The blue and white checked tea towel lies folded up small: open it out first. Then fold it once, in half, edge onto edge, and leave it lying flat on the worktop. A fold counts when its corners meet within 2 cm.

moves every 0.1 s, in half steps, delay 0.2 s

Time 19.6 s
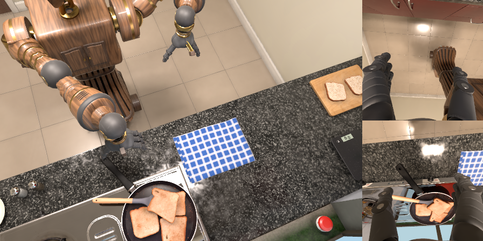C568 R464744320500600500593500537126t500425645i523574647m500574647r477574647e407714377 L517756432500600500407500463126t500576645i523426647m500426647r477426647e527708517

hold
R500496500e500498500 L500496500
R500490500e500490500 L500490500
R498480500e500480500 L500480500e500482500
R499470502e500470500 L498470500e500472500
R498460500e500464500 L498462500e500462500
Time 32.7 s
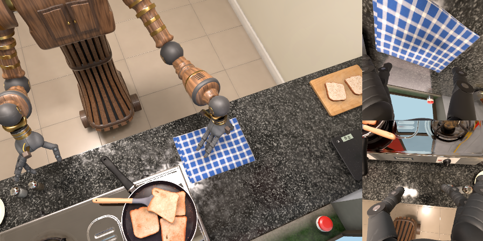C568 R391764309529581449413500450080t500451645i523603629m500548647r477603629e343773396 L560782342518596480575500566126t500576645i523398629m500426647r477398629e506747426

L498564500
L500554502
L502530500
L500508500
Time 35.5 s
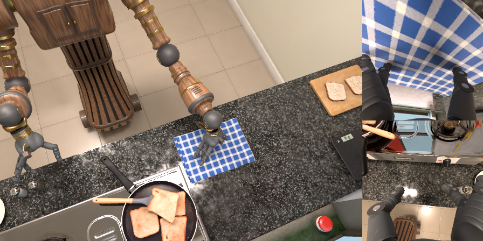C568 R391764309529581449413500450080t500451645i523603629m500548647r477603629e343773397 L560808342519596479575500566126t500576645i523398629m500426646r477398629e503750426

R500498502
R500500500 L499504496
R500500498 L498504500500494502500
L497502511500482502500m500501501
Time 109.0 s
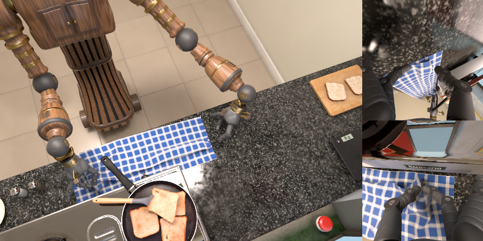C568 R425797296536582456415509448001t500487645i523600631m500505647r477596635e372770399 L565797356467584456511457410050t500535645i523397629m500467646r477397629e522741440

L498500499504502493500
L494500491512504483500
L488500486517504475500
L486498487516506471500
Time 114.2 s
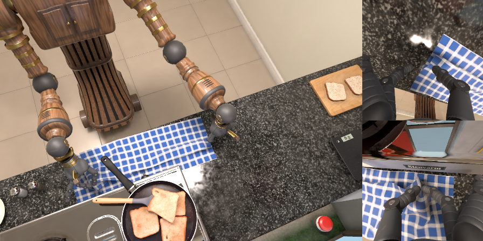C568 R426797296536582456415509448001t500487645i523600631m500505647r477596635e372770399 L560796352502600496423499436039t500529645i523398629m500472646r477397629e510742425

L499494504493570496500
R500498500 L499496502492570494500m500497501
R502500500 L500498502494570493500t500501500
R502500500 L502500501492568492500
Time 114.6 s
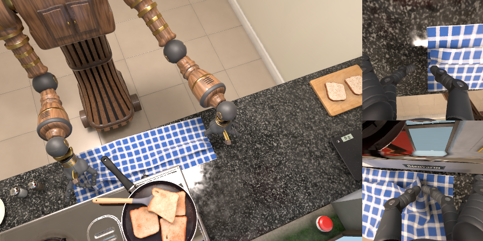C568 R425797297536582456415509448001t500487645i523600631m500505647r477596635e372770399 L560794352501599490400500492033t500526645i523397629m500475647r477397629e510745429

L500498502489568490500
L499500504489568488500
L499498502488568486500
L497500503488570486500
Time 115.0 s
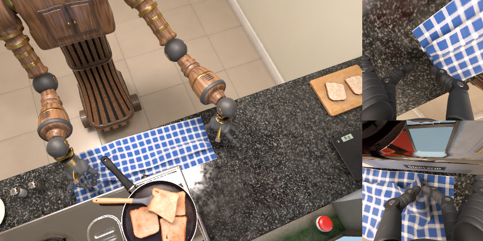C568 R426797296536582456415509447001t500487645i523600631m500505647r477596635e372770399 L561795352501599484407507537034t500527645i523397629m500474647r477397629e511747432

R498500499 L498500499488570486500
L498500499487568489500
L498500500485566487500
L500504500480566484500
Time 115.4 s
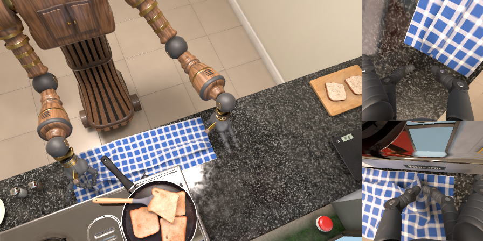C568 R425797296536582456415509448001t500487645i523600631m500505647r477596635e372770399 L560795352501597475440520577034t500527645i523397629m500474647r477397629e512750437

L500504500475564483500
R501498504 L498506500471560482500
R500498502 L500506498467560483500
R498498500 L499510494465560484500
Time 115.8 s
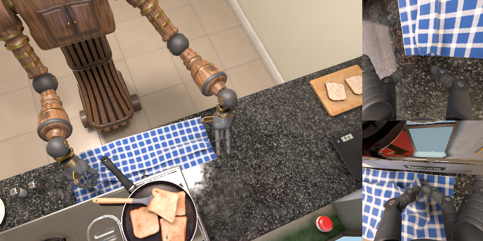C568 R426797296536582456415509447001t500487645i523600631m500505647r477596635e372770399 L560795352496592462487537592035t500527645i523397629m500474647r477397629e514753444

R497500497 L500510490463558482500
L498512490463558482500
L501508494465556482500
L501508494465554484500
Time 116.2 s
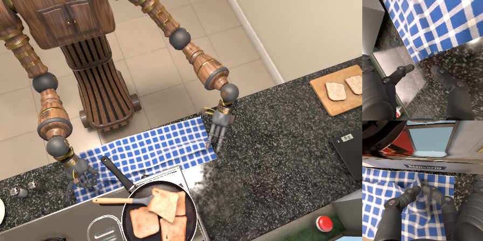C568 R425797296536582456415509448001t500487645i523600631m500505647r477596635e372770399 L559797350484579441537560571035t500527645i523397629m500474647r477397629e517754453

L501506496472546486500
L500504498485524491500
L500500502495506497500
hold
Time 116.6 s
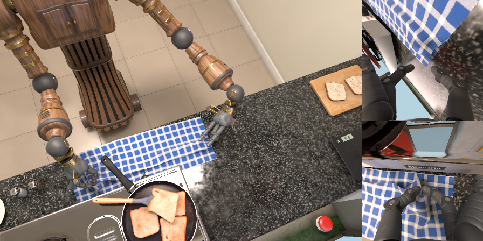C568 R426797296536582456415509448001t500487645i523600631m500505647r477596635e372770399 L559799349470568433563567540035t500527645i523397629m500474647r477397629e519751450

L499496504500500500500
R500498502
R502500500
hold
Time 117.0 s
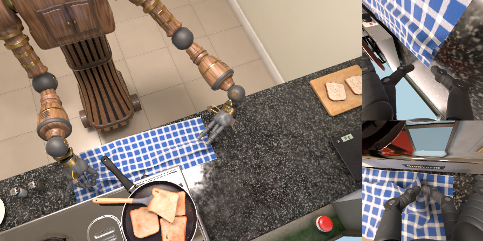C568 R425797297536582456415509448001t500487645i523600631m500505647r477596635e372770399 L559799349468567433565567536035t500527645i523397629m500474647r477397629e519751450

hold
L500498500
L500500498
L499500496
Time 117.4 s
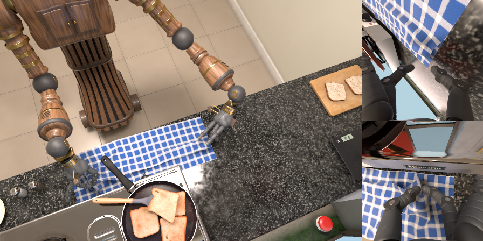C568 R426797296536582456415509447001t500487645i523600631m500505647r477596635e372770399 L559799349468567433565567537035t500527645i523397629m500474647r477397629e519751450

R500500498
hold
hold
L498502500
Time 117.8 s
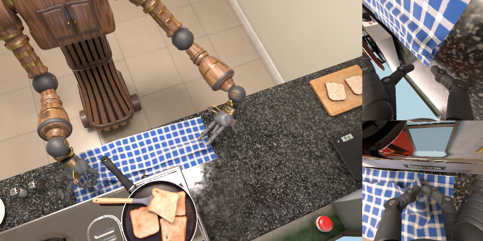C568 R426797296536582456415509448001t500487645i523600631m500505647r477596635e372770399 L559799348468567433565567537035t500527645i523397629m500474647r477397629e519750449

L495514497
L492526494
L492526494
L498520499
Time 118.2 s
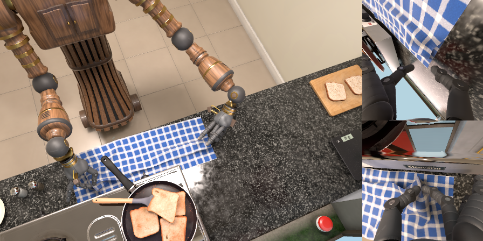C568 R425797296536582456415509448001t500487645i523600631m500505647r477596635e372770399 L559800348468567433565567536035t500527645i523397629m500474647r477397629e518751448

L500512500
L500508502
Lt500501501
L498504500t500502501
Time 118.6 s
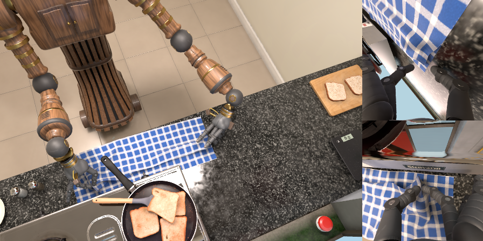C568 R425797296536582456415509448001t500487645i523600631m500505647r477596635e372770399 L558805347468567433565567536034t500526644i523397629m500474647r477397629e517751446

Lt500503501
L499502502t500505501
L498502500
R500500498 Lt500506501
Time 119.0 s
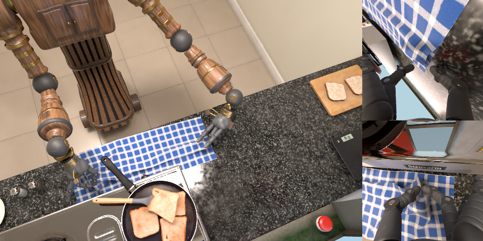C568 R426797297536582456415509447001t500487645i523600631m500505647r477596635e372770399 L558805347469567433565567536032t500524644i523397629m500474647r477397629e517751447

L500502498
Lt500506502
L497500497
L495498495t500506502
